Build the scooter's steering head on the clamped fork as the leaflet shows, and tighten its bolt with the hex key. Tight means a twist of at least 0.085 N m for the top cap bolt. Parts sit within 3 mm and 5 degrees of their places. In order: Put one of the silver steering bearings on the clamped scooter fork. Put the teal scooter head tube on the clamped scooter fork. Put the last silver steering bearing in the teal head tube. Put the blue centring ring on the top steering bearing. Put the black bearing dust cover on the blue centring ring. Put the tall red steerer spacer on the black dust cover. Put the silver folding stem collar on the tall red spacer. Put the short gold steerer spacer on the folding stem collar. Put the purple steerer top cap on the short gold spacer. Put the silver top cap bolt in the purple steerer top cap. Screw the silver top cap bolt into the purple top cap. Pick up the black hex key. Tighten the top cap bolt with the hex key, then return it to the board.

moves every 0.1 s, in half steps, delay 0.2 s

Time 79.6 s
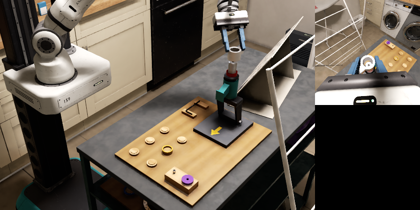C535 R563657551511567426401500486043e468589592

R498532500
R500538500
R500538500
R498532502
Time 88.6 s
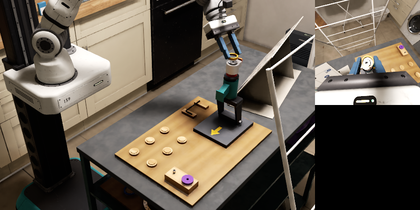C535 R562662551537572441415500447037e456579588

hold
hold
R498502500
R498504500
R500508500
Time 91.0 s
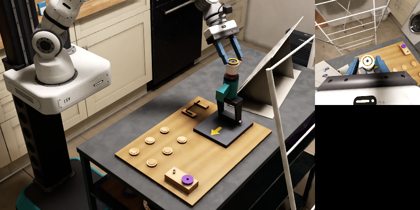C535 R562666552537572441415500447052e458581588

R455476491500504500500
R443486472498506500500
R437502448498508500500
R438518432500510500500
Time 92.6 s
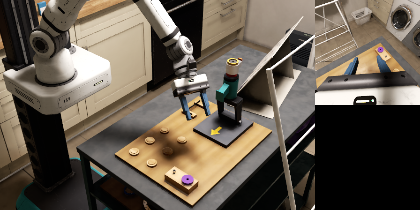C535 R530695505524569432405500468056e457583569

R472568427496510499500
R474566427496508499500
R475560434498508500500
R479550443498508500500
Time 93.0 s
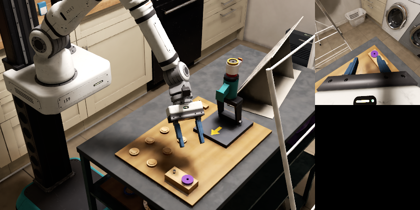C535 R524709489519568429403500475056e464592557

R484536460
R491522476500502500500
R494510489500502500500
hold
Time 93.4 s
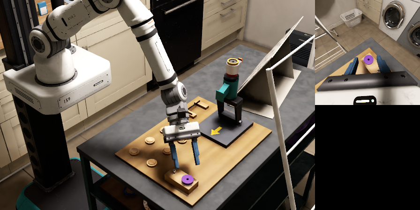C535 R520719478516567428402500479056e467601548

hold
hold
R500504498
R504510493
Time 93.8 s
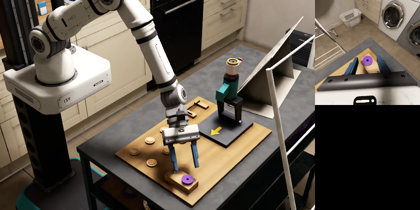C535 R519720477515567427402500480056e467602547

R504522489
R505528487
R504530489
R504528491
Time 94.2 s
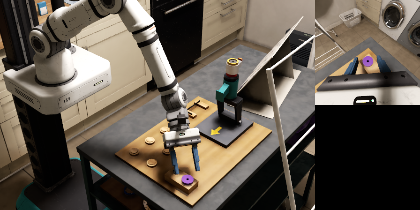C535 R520723476515567427402500480056e469605546

R501520494
R498512498
R500504500
hold
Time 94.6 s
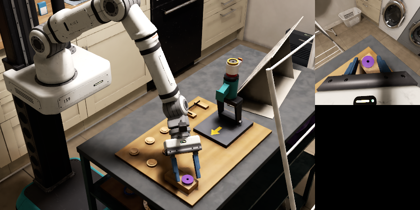C535 R521729474515567427402500480056e471610543

hold
R500498500500500500460
R500498500500500500460
R500500500500500500460
R500500500500500500460
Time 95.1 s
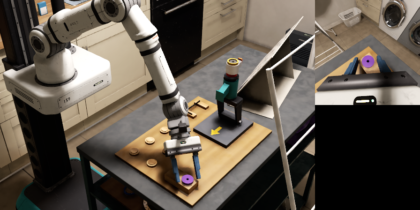C535 R521729474515567427402500480056e471610543

R498500500498500500461
hold
R500500502500500500500
hold
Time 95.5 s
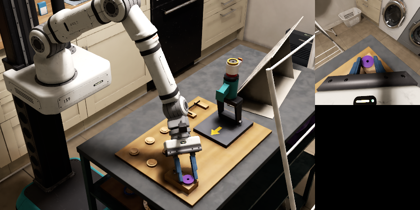C535 R521729474515567427402500480037e471610543

hold
hold
R500492500
R502482502
R506466509500498500500
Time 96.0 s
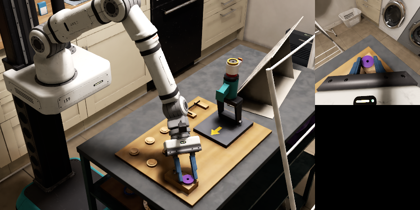C535 R521729474515567427402500480037e471610543

R512452523500496500500
R521440539500494500500
R529434555500492500500
R535430567500492500500
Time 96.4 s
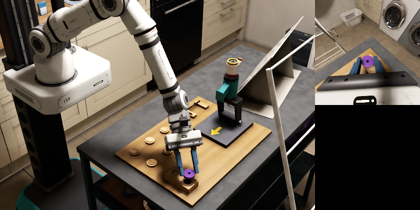C535 R522723476516567427402500478037e469605546

R538430571500490500500
R540430572502490500500
R538430573502490500500
R540430574500490500500
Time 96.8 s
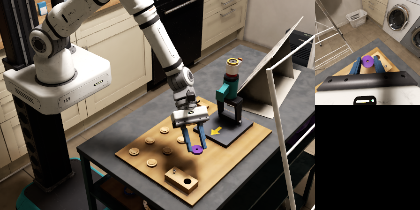C535 R529708490521567428404500472037e466595557

R540430574500490500500
R540430574500490500500
R540430572500490500500
R540430572500490500500
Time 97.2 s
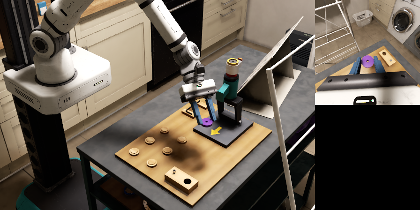C535 R538693505526567431406500465037e462587568

R540430574500490500500
R540432576500490500500
R541434576500490500500
R543440578500490498500
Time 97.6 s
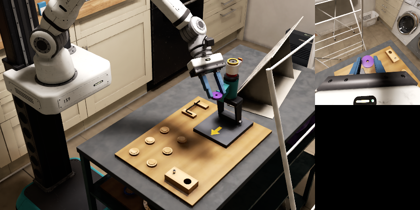C535 R547678521531567433409500458037e457581577

R545446581500490500500
R543456578500490500500
R540468574500490500500
R531484557500492500500
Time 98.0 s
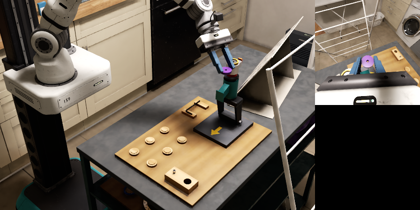C535 R556665538536567435413500452037e455578584

R521494539
R510504519500498500500
R505508507500498498500
hold
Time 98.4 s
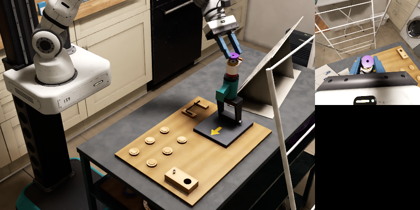C535 R562661550539567437415500447037e456579589

R500502500
hold
hold
R500502500
R498504502
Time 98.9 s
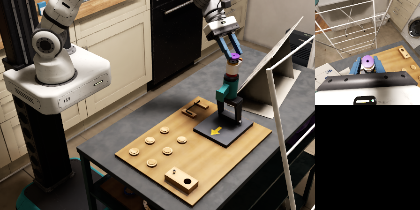C535 R563662551540567438416500446037e457580589

R498506502
R500508502
R500510502
R500510500
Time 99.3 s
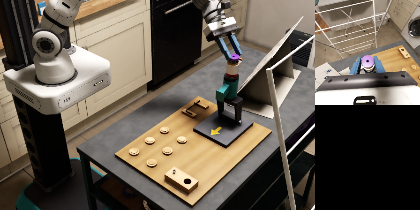C535 R563663551540567437416501446037e457580589

R498508500
hold
R500502500
hold
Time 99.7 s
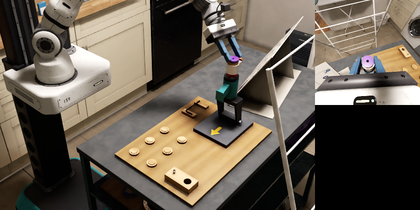C535 R563665552540567437416501446037e458580589

hold
R500502500500500500515
hold
hold
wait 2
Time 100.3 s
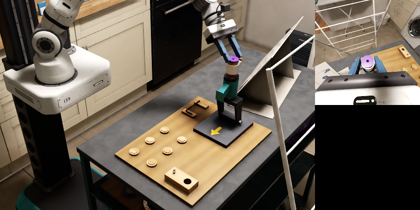C535 R563665552540567437416500446045e458581589

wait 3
R494492507
R489486512
R482478517497496504500
R475478513494488507475
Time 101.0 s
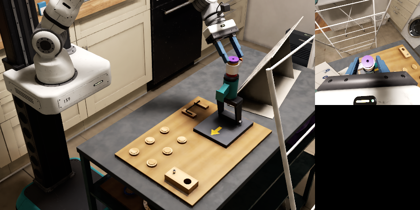C535 R563665552540567437416500446052e458580590

R463486502487478512500
R453498488483468515500
R449514471479456522500
R448526457476450526500
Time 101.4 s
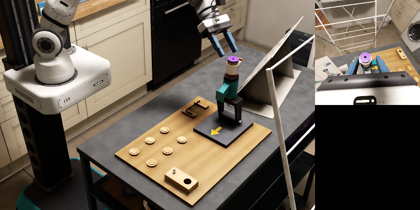C535 R557661554542566438421493439047e452576590

R447536450478446528500
R449542449479446530500
R456546444479446532500
R463554441481446533500
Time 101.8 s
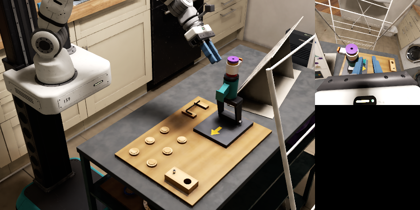C535 R546666546552564444450470419027e443571586

R465558440483446531500
R468562438485446532500
R468564438487444532500
R470562439489444532500
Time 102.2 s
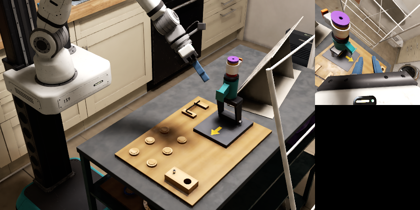C535 R538677534556570456494451413027e441571578

R466562438491444533500
R466562438492444531500
R466562438492444531500
R465562440494442531500
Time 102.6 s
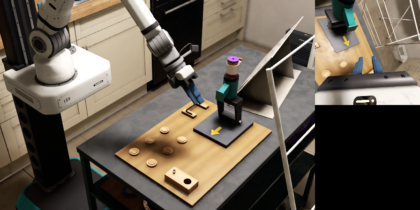C535 R531690521553580473541448425027e444575566

R465558442494442531500
R465556442494442529500
R467556442494442529500
R467556442494444531500
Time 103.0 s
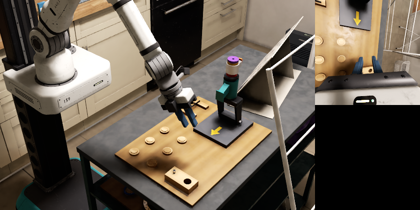C535 R524704508541590490579459454027e448583552

R465554442493444533500
R467550444494444531500
R470546449494450529500
R474538456496458528500
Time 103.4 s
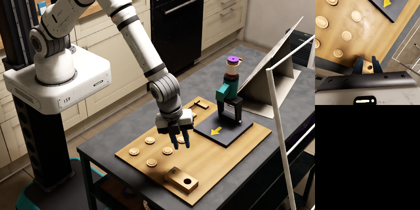C535 R517716496522598499597478494027e454594541

R480526467498470520500
R488516479498482512500
R494508491497492505500
hold
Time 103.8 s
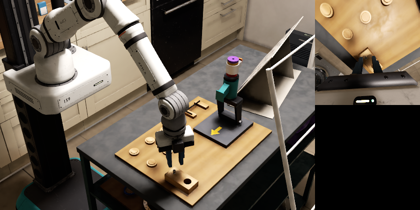C535 R511724486503600501597497525027e458604534

hold
R500498502500500500500
hold
R500502500
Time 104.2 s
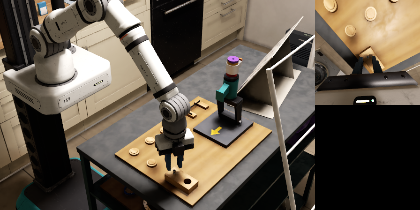C535 R510725485500600500596500529027e459605533

R500506500
R500510500
R502514500
R502516500
R500516500
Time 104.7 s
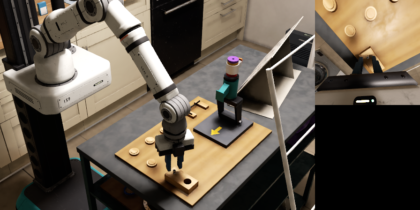C535 R510726485500600500596500529027e459606533

R500512500
R500508500
hold
hold
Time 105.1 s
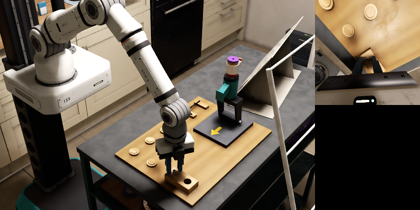C535 R510729485500600500596500529027e460608532

R500500500500500500474
hold
hold
hold
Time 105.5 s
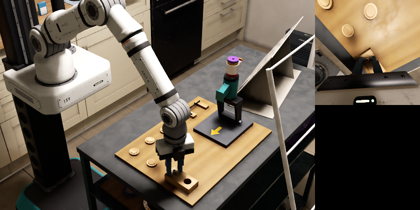C535 R511730485500600500596500529024e461608532

hold
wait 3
R500492500
R500482500
R500468500
